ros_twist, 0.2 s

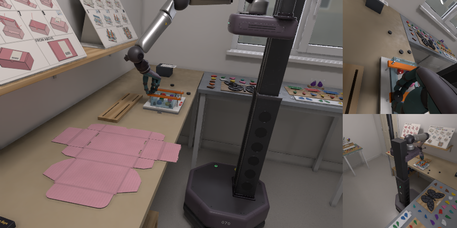R 510 105 864, 0 -1 -100, -52 -85 0, 19, tips 15 28 124, 24 62 125, 6 63 125, -10 42 56, -22 42 51. Base. Camera 187 1274 1294, 15 -90 -42, -98 -20 7

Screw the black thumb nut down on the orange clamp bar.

twist: {linear: {x: -0.001, y: 0.004, z: 0.000}, angular: {x: 0.01, y: 0.00, z: -1.25}}
gripper: {position: 0.003}
thumb: {thumb_x: 0.000, thumb_y: 0.000, thumb_z: 0.000}
index: {index_x: 0.000, index_y: 0.000, index_z: 0.000}
middle: {middle_x: 0.000, middle_y: 0.000, middle_z: 0.000}
ring: {ring_x: 0.000, ring_y: 0.000, ring_z: 0.000}
little: {little_x: 0.000, little_y: 0.000, little_z: 0.000}
cmd_vel: {linear: {x: 0.000, y: 0.000}, angular: {z: 0.00}}
